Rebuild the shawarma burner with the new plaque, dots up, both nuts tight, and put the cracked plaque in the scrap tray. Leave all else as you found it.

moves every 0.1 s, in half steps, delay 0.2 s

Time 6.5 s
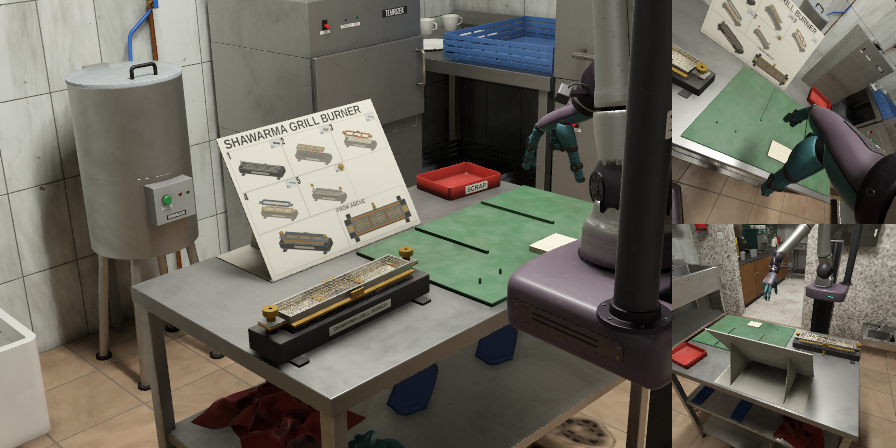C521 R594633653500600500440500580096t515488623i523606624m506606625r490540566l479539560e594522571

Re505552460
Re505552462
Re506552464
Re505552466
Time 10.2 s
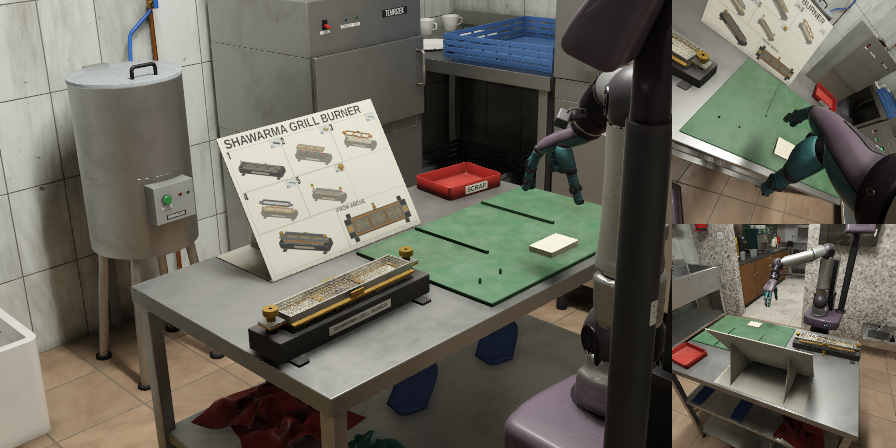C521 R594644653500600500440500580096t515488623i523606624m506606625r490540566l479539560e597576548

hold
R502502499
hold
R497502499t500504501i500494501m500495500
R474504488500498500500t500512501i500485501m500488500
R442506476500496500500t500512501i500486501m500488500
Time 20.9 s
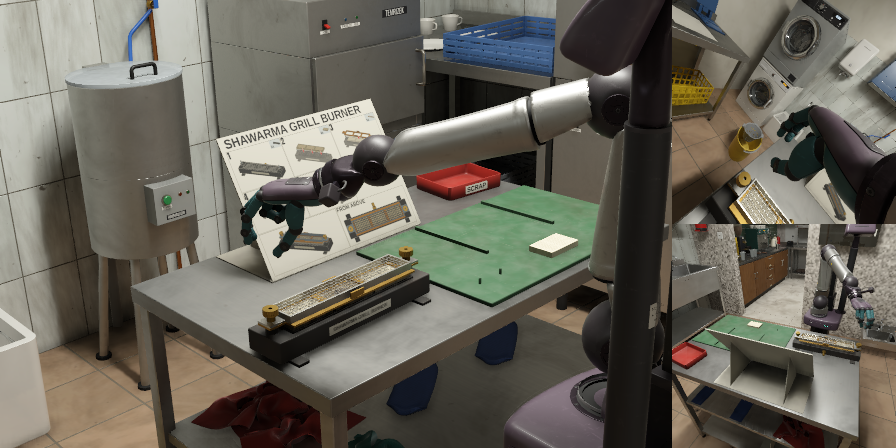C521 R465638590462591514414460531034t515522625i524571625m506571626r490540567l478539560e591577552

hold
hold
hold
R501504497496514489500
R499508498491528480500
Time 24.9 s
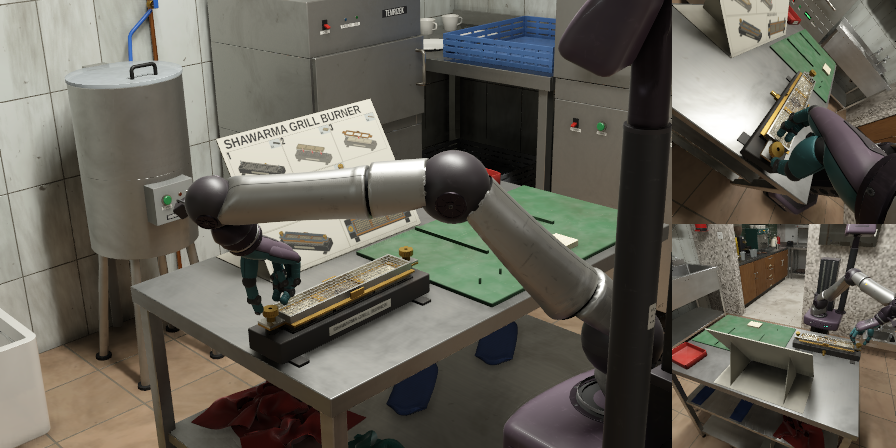C521 R466663589500600500566500575034t515522625i524571625m506571626r490540567l478539560e535602546

R502514499
R502514499
R502512499
R502498499
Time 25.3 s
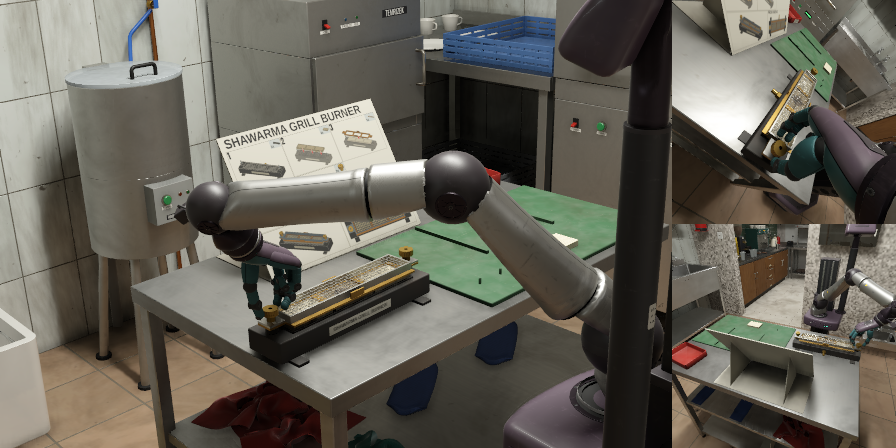C521 R466665589500600500566500575034t515522625i524571625m506571626r490540567l478539560e535603546

hold
hold
Ri499501500m501501500
hold
hold
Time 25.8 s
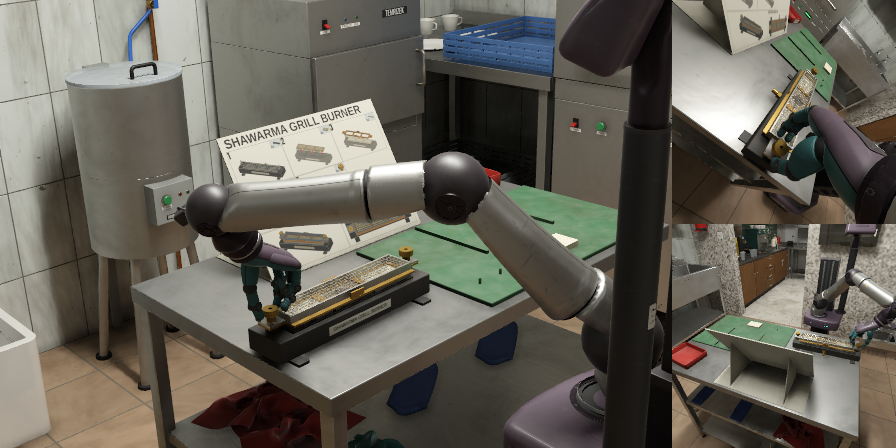C521 R465665589500600500566500575034t515522625i524572625m506571625r490540567l478539560e535603546

Rt500506500i500496500m500496500
R504496501
Rt500506500i501496500m499495500
Rt500505500i500495500m500495500
Rt500500499m500495500
Rt500500499i500495500m500495500
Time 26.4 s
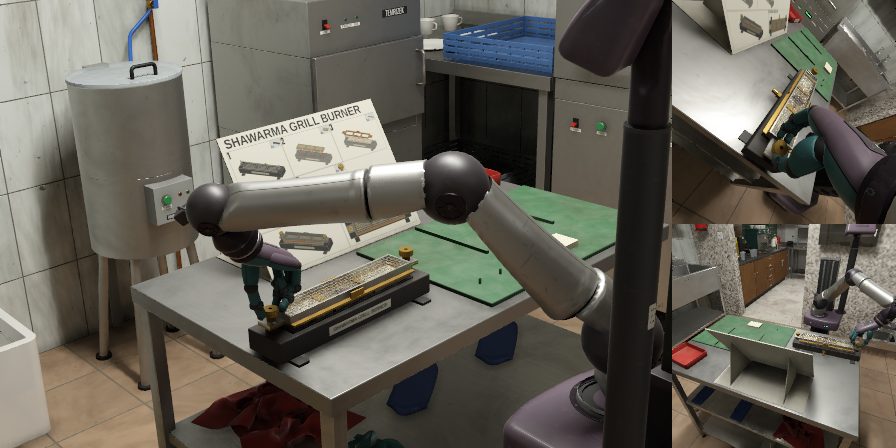C521 R466665589500600500566500575026t515527625i524568625m506567625r490540567l478539560e535603546

R503498501500494500500i500495500m500499500
R502498499500454500500i500497500
R502498499500410500500t501506499i500499499m500497499r500500499l501500499
R504496499500372500500t501511498i499498499m500494498r500500497l501500497
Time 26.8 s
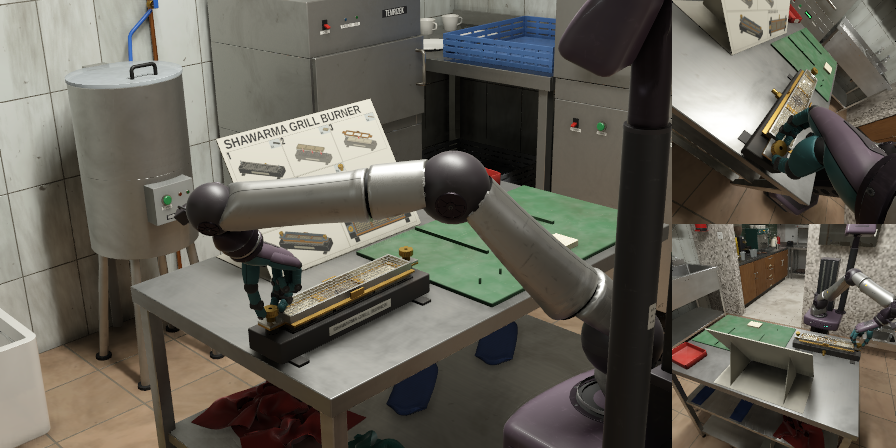C521 R466665589500600500566500575022t515526624i524563626m506563626r490540567l478539560e535603546

R504496499500354500500t501514497i499495498m499493497
R503496497501346502500t500514496r500500497l501500497
R504498499501346502500t500514496i499494498m500493497r500500497l501500497
R504496499503354501500t499514496r500500497
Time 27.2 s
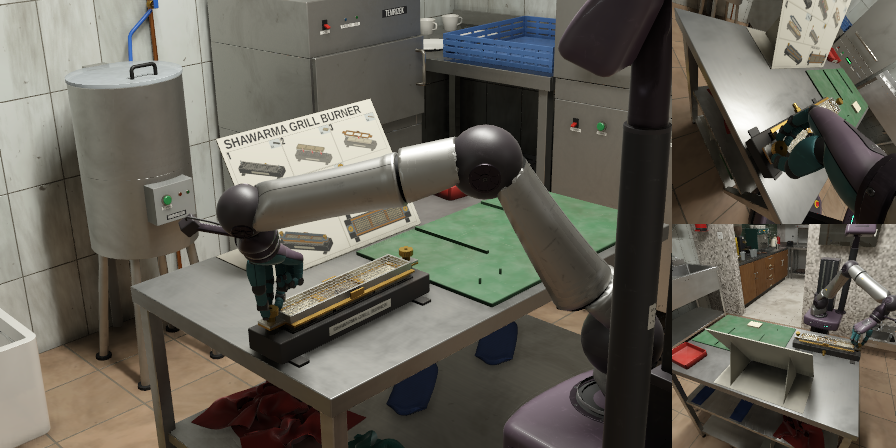C521 R465665589500600499518501598019t516528624i523562625m506562625r490540564l479539558e548592545

R504496499503364503500r500500497l500500498
R504498499501374504500r500500497l500500498
R504498499501384504500
R504498501501390502500r500501498l500501498
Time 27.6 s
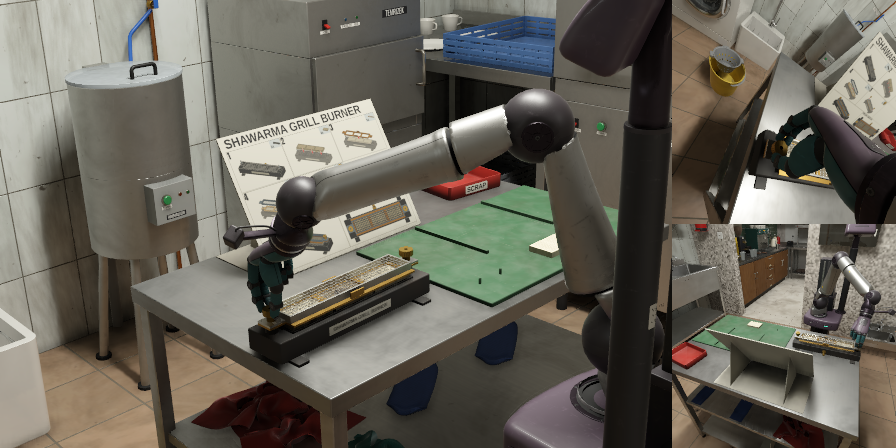C521 R465665589501600499443501582018t516529624i523562625m506562625r490540561l479539555e565583551

R504498501501392502500
R504498501501392502500
R503498501499390503500t499512497i499493498m499491497r499501499l500501499
R503496501499380503500
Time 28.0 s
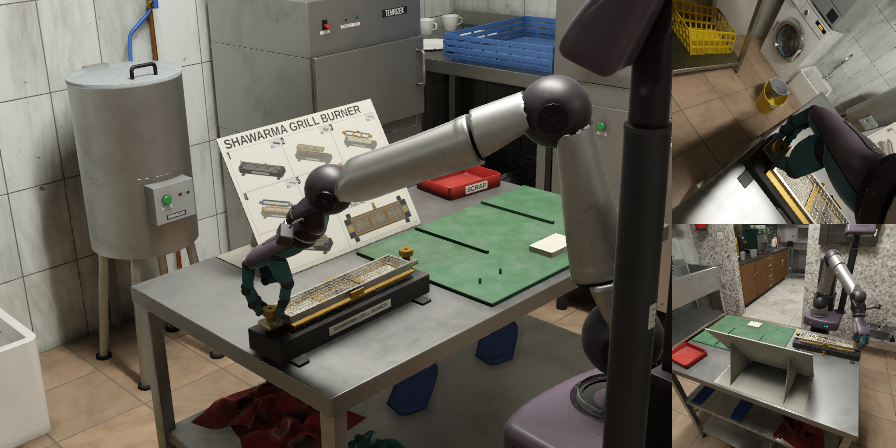C521 R466665588502600500406501535018t516530624i524563625m506563625r491540558l479540552e572581561

R503496501497366503500
R503496501497354503500r500501499l500501499
R503496501494348502500
R503496503494344502500t499514496m501493498r500501499
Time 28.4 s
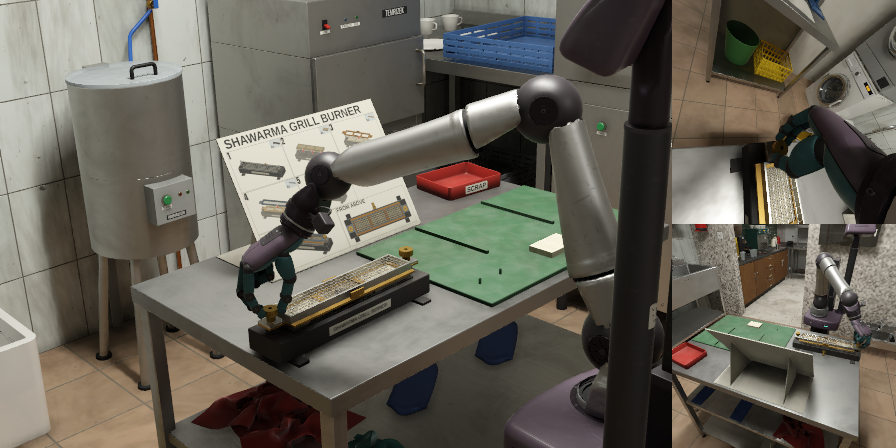C521 R466665588502600502403502474018t515529624i524562625m506562625r490541557l478541551e572586577

R503496503496344501500
R503498503496368501500
R503498503496404499500t499514496i499495499r500501500
R503498503497440499500t499507499i500498500m499497499
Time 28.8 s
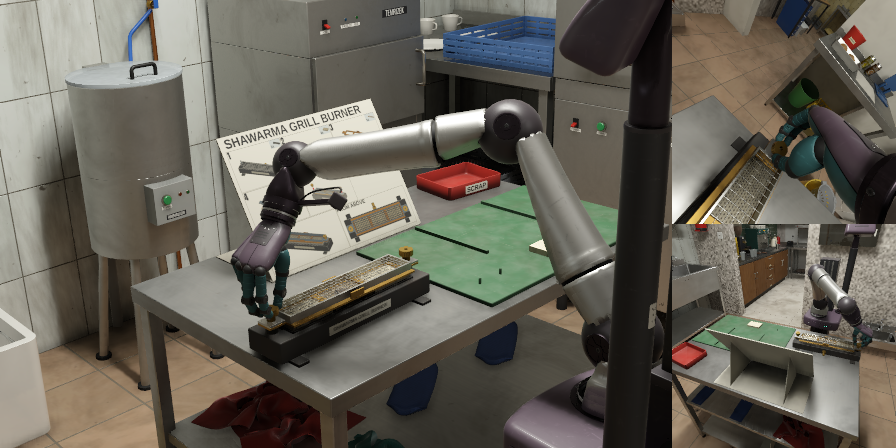C521 R466665588500600501452501412018t515528624i524561625m507562626r490542556l478542551e561600596

R503498503497460499500t500499500i500500499m499500500r500499500
R503498501499474498500t500497500i500502500m500502500r500499500
Rt499495500i500504500m501504500
Rt499494500i500506500m501508499r500499502l500499502
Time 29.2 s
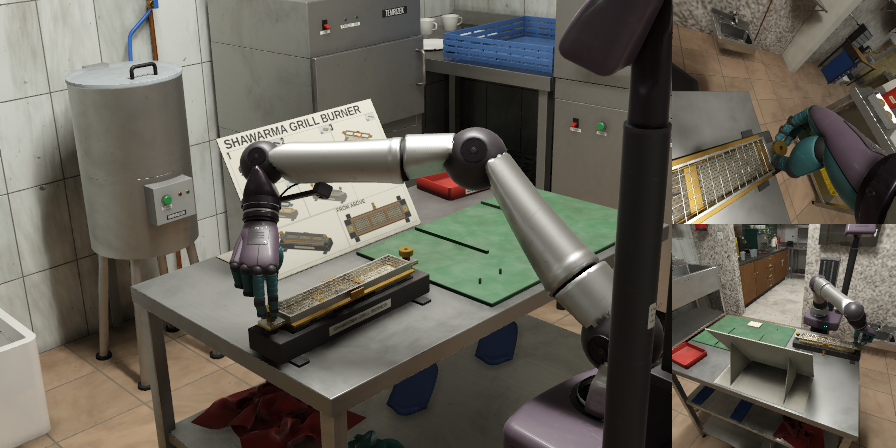C521 R466665588499600500494500400020t516528625i524563625m506563626r490542556l478542551e550610599

R504500501500498500500t500498500r500499503l500499503
Rm500503500r500499507l501498506
Rt500501500m499500500l500499504
Rr500500504
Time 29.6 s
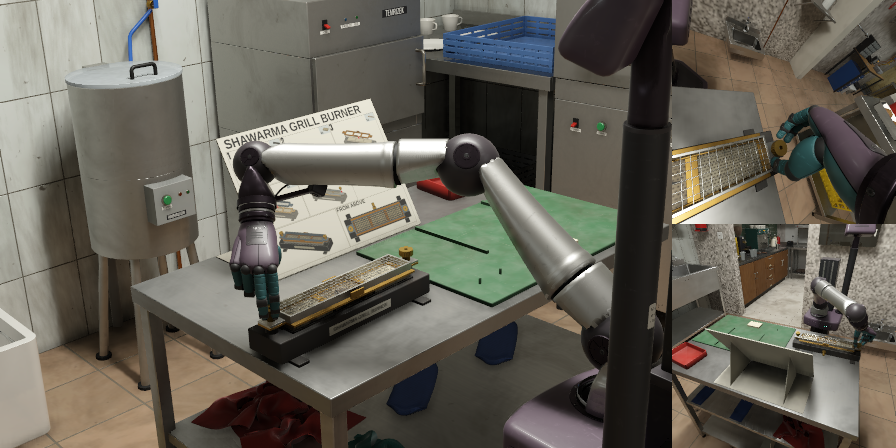C521 R466665589500600500500500400032t515523625i524568625m507570625r490541558l478541552e548612599

R502496499500526500500r500500502l500500502
R502496499500568500500r500500502
R502496499500608500500r500500502
R504496499501632502500l501500501
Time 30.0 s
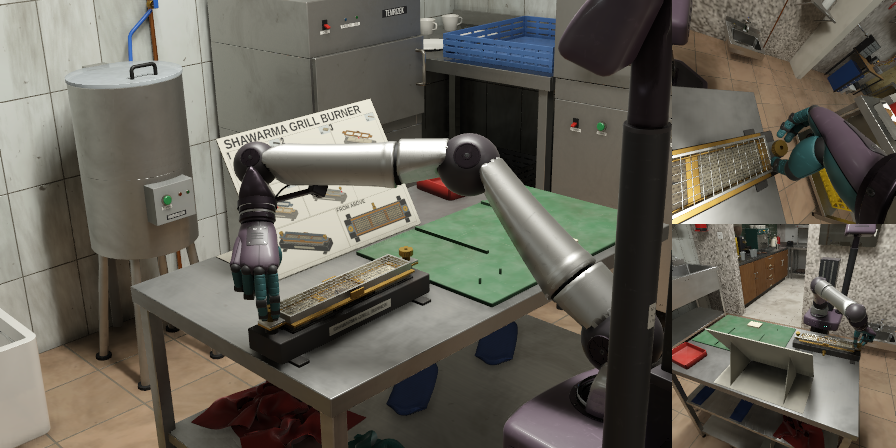C521 R466665589500600500498500400032t515523625i524569625m506570625r490540564l478540557e548611599

R504498501501642502500
R504498501501646502500
R503498503499644503500l500499501
R503498503499640503500
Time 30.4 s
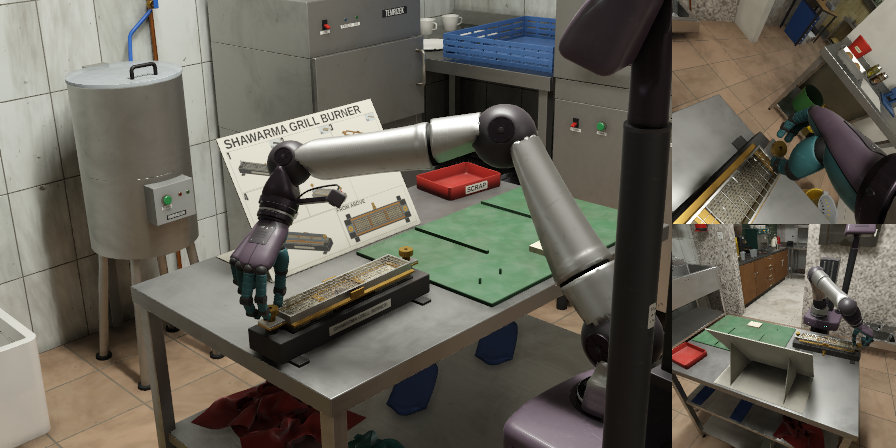C521 R465665588501600501442501419031t515523625i524569625m506570625r490540566l479540558e563598594

R503498503501632504500
R504496501501622504500
R504496499501614504500
R503496497501608504500
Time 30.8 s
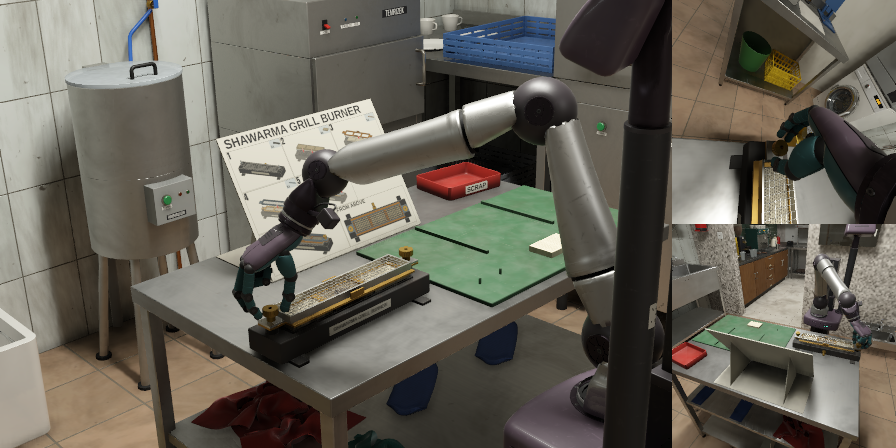C521 R466665589502600500402502480031t515524624i524569625m506570625r490540566l479539559e572585577

R501496497501606504500
R501494497501606504500
R500494500503614503500t502500500
R501492502503624503500t501500500
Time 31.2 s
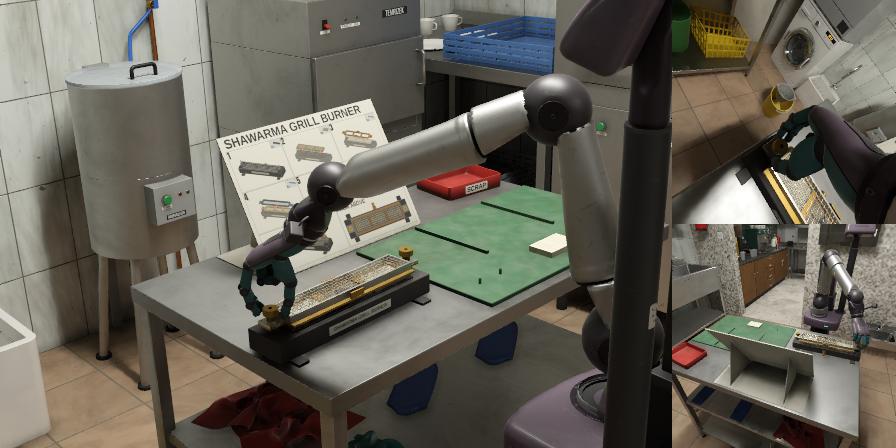C521 R466665589502600499407502538031t514524624i524569625m506570625r490540566l479539559e572581561

R499494503504634501500
R500494500504640501500
R501494502504644499500
R502496499504646499500t499503500i500499500m500498500
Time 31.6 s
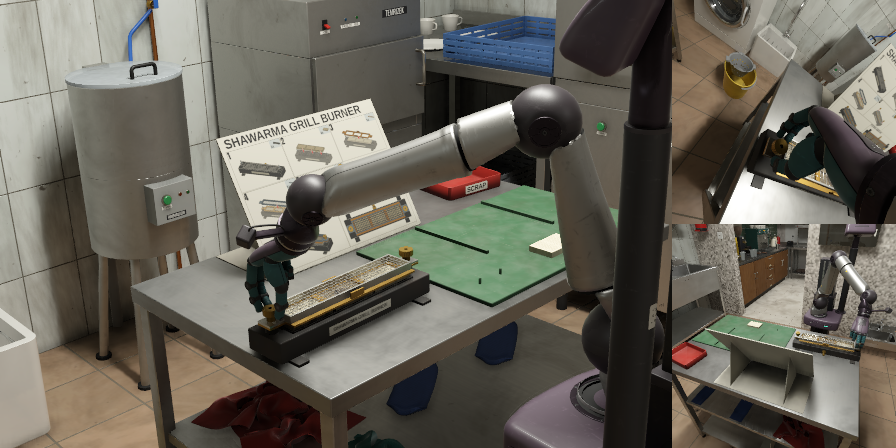C521 R466665588500600498447502585031t516524625i524569625m506570625r490540566l479539559e565583551

R501496497504646499500t499505500i500496500m500495500
R502498495502644499500t500505500
R502498495502614499500t501500500i500496500m500495500
R503500497501574497500i500496500m500495500
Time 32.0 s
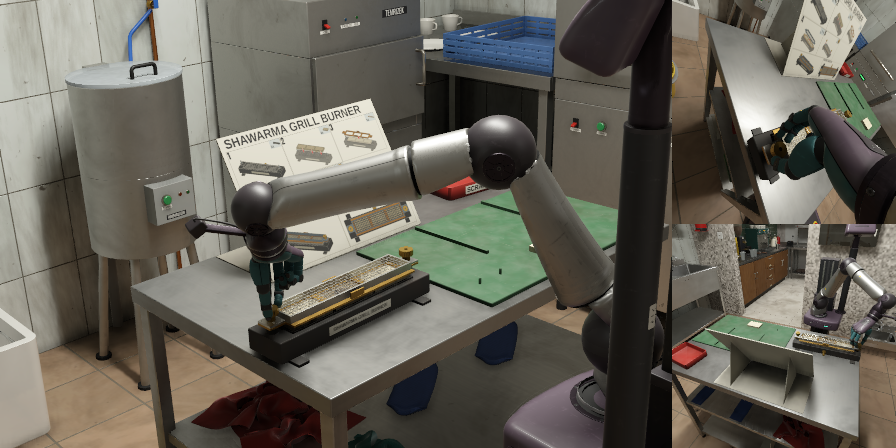C521 R466665589499600499521501598028t514525625i524568625m506568625r490540566l479539559e548592545

Ri500496500m500495500
R503500497499512498500i500496500m501500500
R501498497500470500500i500496500m500501499
R502498499498422501500t500504499i499500500m500498499
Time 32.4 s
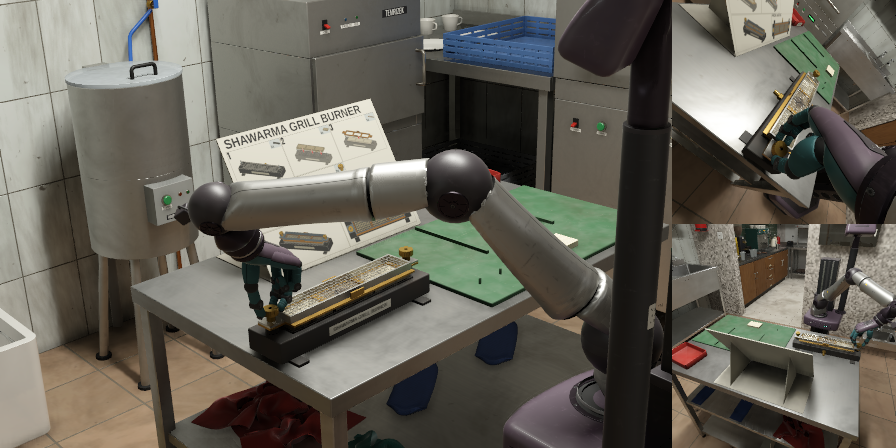C521 R466665589500600500565500576023t515525625i524563625m506563626r490540566l479539559e536602545

R504498499500382500500t500509498i499498499m499494499r500500499l500500499
R503498497500358500500t501514497i499495498m500492498r500500497l501500497
R503498497500348500500t500515496i499493498m500492497
R503498497501344502500r500500497l501501497
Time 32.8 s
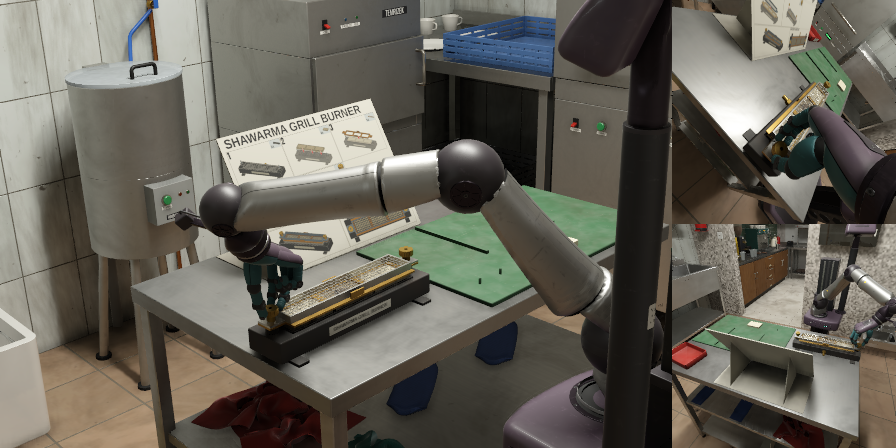C521 R465665589500600500542500591020t516527624i524562625m506562625r490540566l479539559e542597544

R505498496501350502500r500500497
R505498496503360503500r500500497l500500498
R505498496503370501500t499514496r500500497l500500498
R505498496501380502500
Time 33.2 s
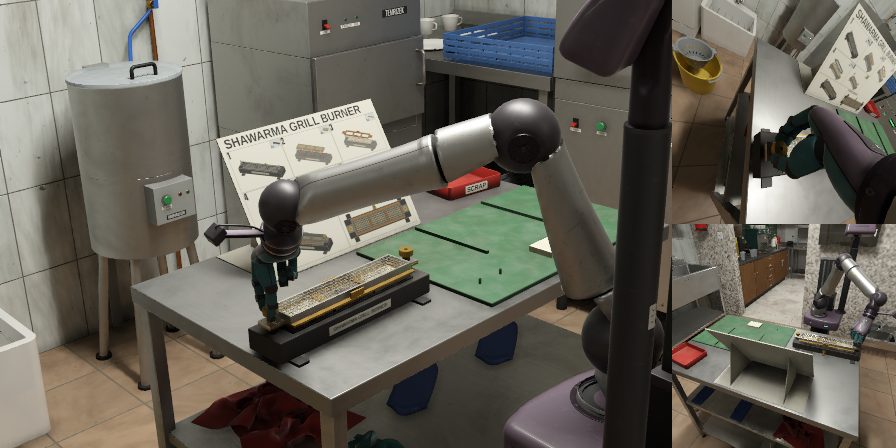C521 R465665589501600499464502593018t517528624i524561625m506561625r490540562l479540555e561585548

R506498498501388502500t498513497m499491497r500501497l500501498
R504498501501392504500
R504498501501392504500
R504498501501390502500i499492497r499501499l500501499
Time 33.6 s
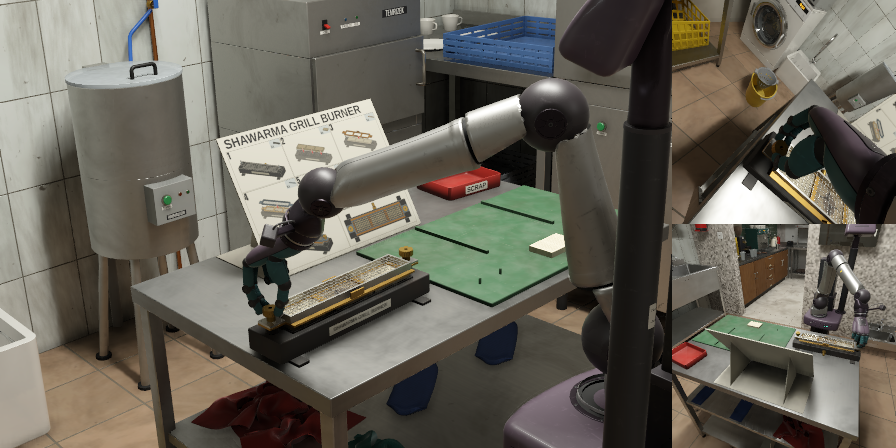C521 R465665588502600499414502551018t516529624i524562625m506563626r490540559l479540553e571581557

R504498501499384503500
R504498501499370503500
R503498501497358503500i498493498r500501499
R503496503496348501500
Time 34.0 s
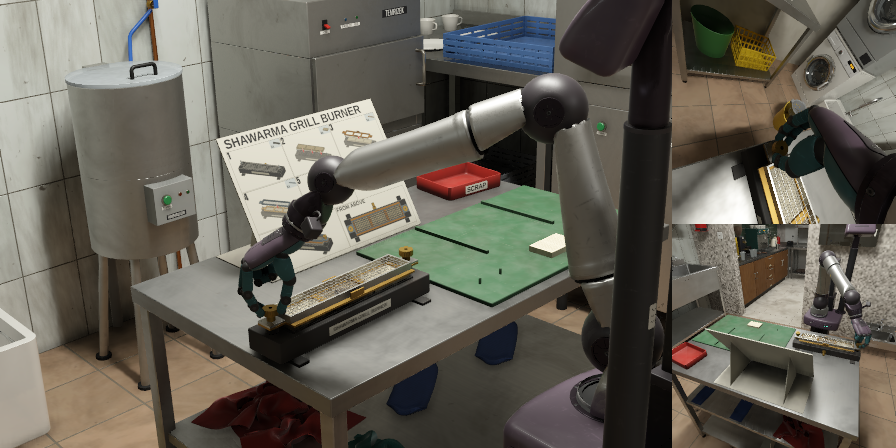C521 R465665588502600501400502497018t515529624i524561625m505562626r490542557l478541552e573583570

R503496503496344501500
R503498503496342501500
R504498505496356501500
R504498505496392501500
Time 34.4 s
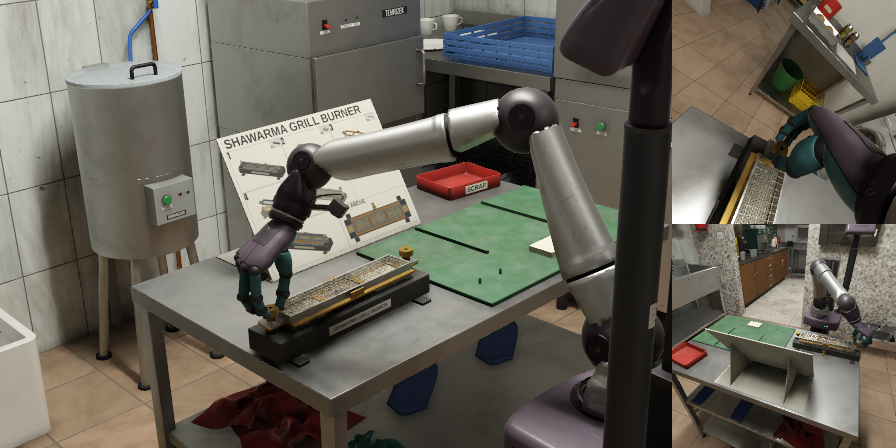C521 R465665588501600502430502428018t515528625i523561625m505561625r490542556l478541551e566594590

R503498503497430499500t499509498i500496499m500495498
R503498503497456499500t500501500i500499500m500499500
R503500503499470498500t500498500i500501500m500502500
Rt499496500i499503500m500503500
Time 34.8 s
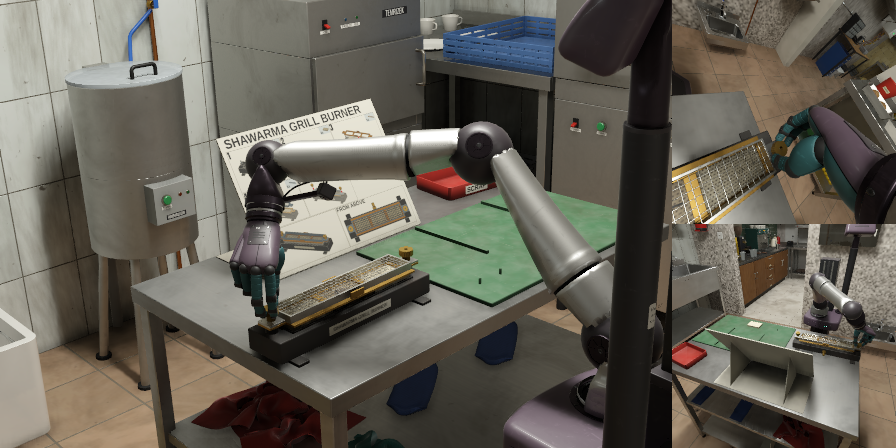C521 R466665588500600500487500401019t516528625i524561625m505561626r490542556l478541551e552608598

R503500501500490500500t499494499i499506499m500508499r500499501l500499501
Rt499496499i500507499m500508499r500497503l500499504
Rt500499500m501505500r500499506l500499503
Rt500501500i500502500m501501500r500499504l501498503
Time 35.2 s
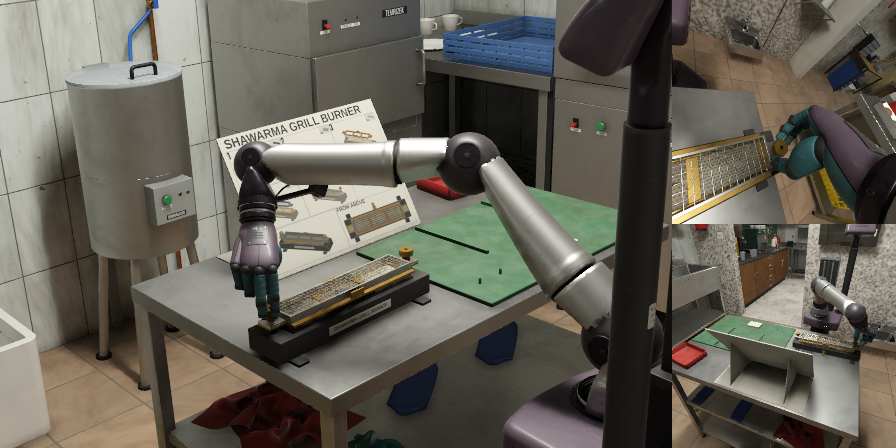C521 R466665589500600500500500400027t516524625i523566625m505566626r490542556l478541552e548611598

Ri500500501r500500503l501498503
R502498499500516500500m500499500r500500502l501499503
R501498497500556500500r500500502
R501496497500596500500r500500502l500500502
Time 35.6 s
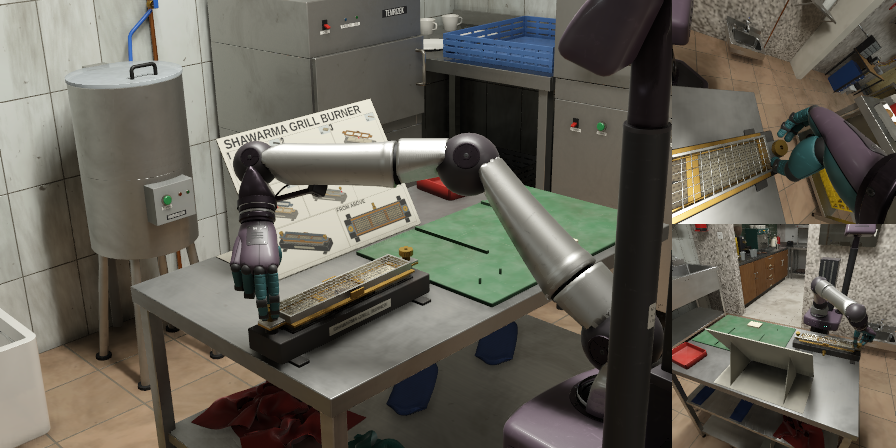C521 R466665589500600500501500400033t515523624i523570625m506571625r490540562l479539556e548611598

R504496499501626502500r500500502
R504498499501640502500r500500502
R503498501501646502500l500501501
R503500501499646503500
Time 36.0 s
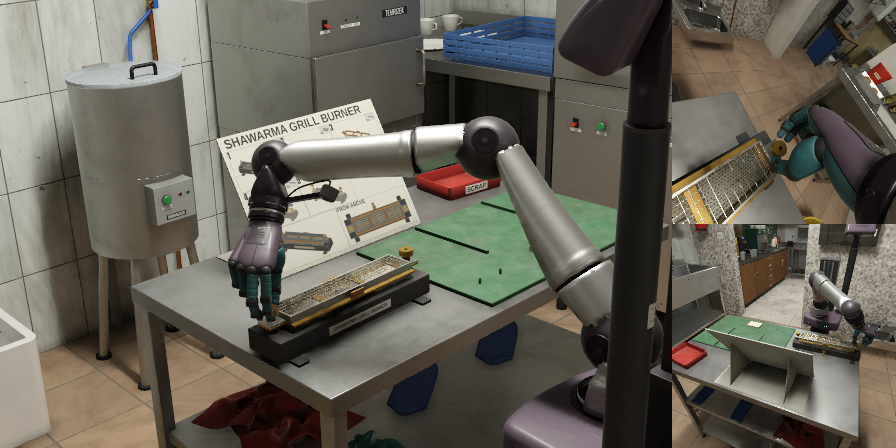C521 R465665588501600500464501407032t515523624i523570626m506570625r490540565l479538559e557603597

R503498503499642503500
R505498502501636502500
R505496502501626504500
R503496501501616504500
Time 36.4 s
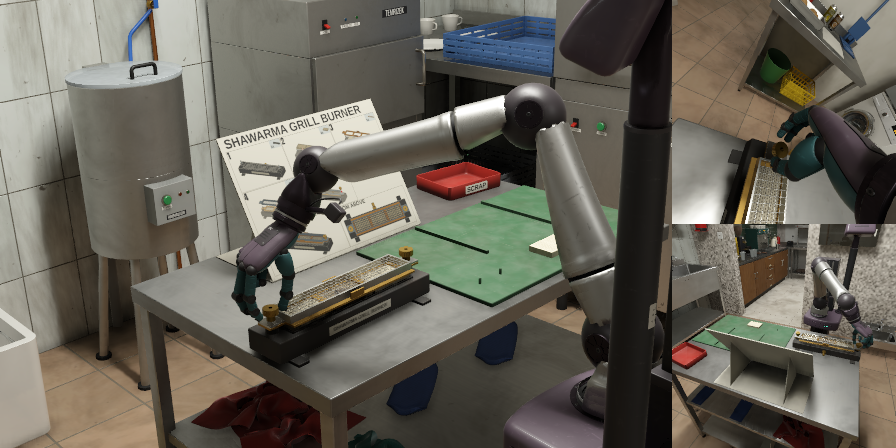C521 R465665588502600500409501458032t515523624i523570626m506570625r490540566l478539560e570588582

R502494499501610504500
R502494499501606504500
R502494499501604504500t500501501
R501494502503610503500
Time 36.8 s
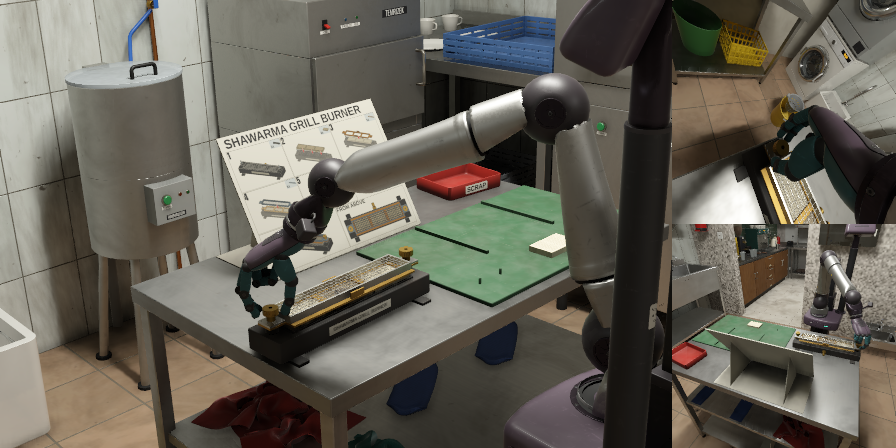C521 R466666588502600499402502521032t515523624i523570626m506570625r490540566l478539560e572582565

R501494502503620501500
R501494502504632501500
R501494502504640501500
R501494502506644500500
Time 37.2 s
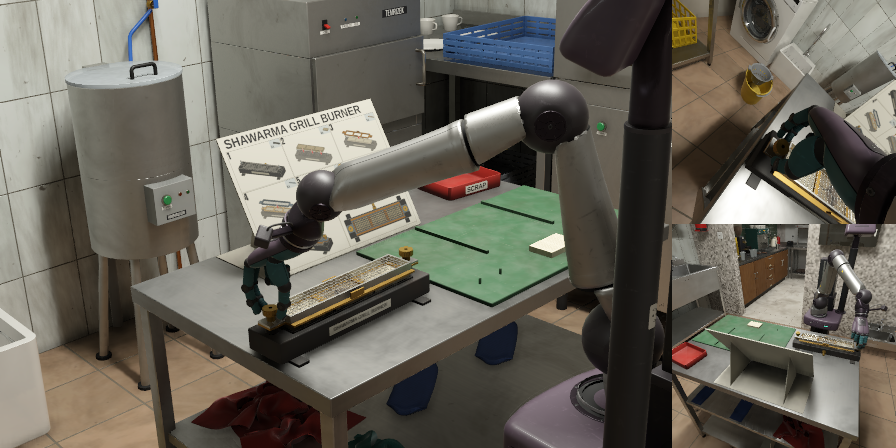C521 R466665588501600498429502570031t515524625i523570626m506570625r490540566l478539560e568582553

R503494501504646501500t500499499
R502496499504646499500t500507499i500494500m500495500
R503496497502646499500t500506500
R502498495501626497500i500494500m500495500
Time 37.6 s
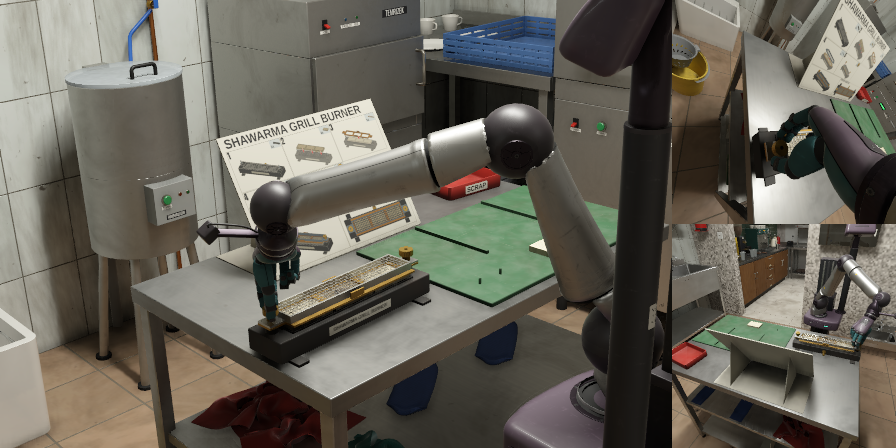C521 R465665589500600499495501600031t515524625i523570626m506570625r490540566l478539560e554589545

R503500497501586497500t500498500i500494500m500495500
Rt501502499i500498499m500499499
Rt501508498i500497499m500497498r500500499l501500499
R503500497500486500500t501513497i499495498m500495498r500500497l501500497
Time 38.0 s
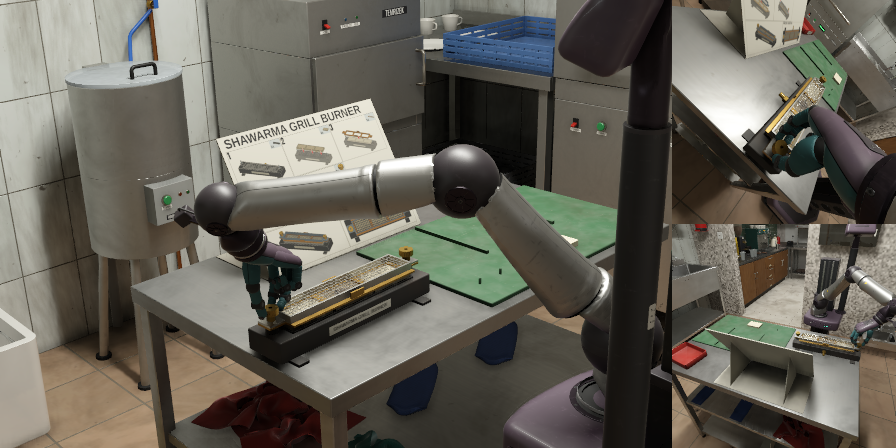C521 R465665589499600500560500580022t515528625i524563626m506565626r490540566l478539560e537601544

R502498499500438500500t501515496i499492498m500493498
R504498499500394500500r500500497l500500497
R504498499500362500500t500509497i499494498m500495498r500500497
R504498499500350500500t501511497r500500497l501500498
